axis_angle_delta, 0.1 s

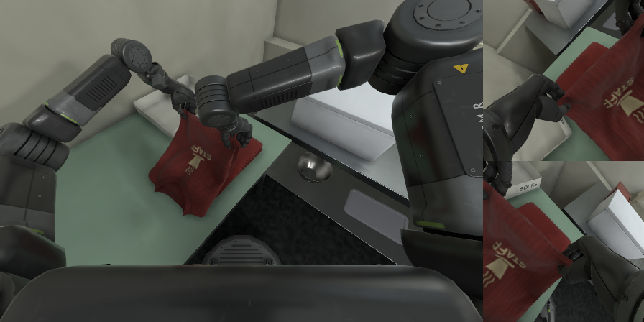R 407 38 180, -13 11 -98, 88 -45 -17, 4, tips 15 42 122, 20 61 126, 4 60 125, -12 56 122, -28 56 109. L 543 203 180, -14 11 -98, -61 77 17, 3, tips 18 -42 122, 19 -61 126, 3 -58 125, -13 -54 122, -28 -56 109. Base. Head 0 54. Camera 82 2 578, 55 0 -83, 0 -100 0

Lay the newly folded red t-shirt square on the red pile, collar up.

right position: 0.7 -0.6 -0.9; rotation: -0.36 0.21 -0.91 0.1; gripper: 0.0; thumb: 0.4 2.3 -1.1; index: -0.1 -1.7 -0.6; middle: 0.1 -0.7 -0.3; ring: 0.0 -0.1 0.0; little: 0.0 0.0 0.0
left position: 0.7 -0.6 -0.8; rotation: -0.13 -0.99 0.00 0.4; gripper: 0.0; thumb: 0.0 -2.2 -1.1; index: 0.0 1.8 -0.7; middle: 0.1 0.7 -0.3; ring: 0.0 0.0 0.0; little: 0.0 0.0 0.0
base: 0.0 0.0 0.0
